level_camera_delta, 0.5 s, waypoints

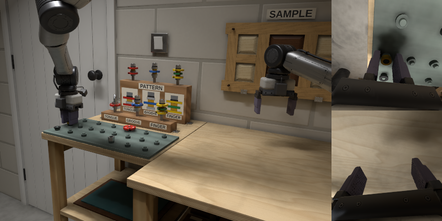R 359 196 856, 0 100 0, 100 0 -8, 94. L -365 295 1009, 0 100 0, 88 0 -47, 28. Base. Camera 325, 1 24 97, 100 -3 0

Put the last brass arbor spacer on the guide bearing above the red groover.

R500500500 L499502501500500500484 B500500500
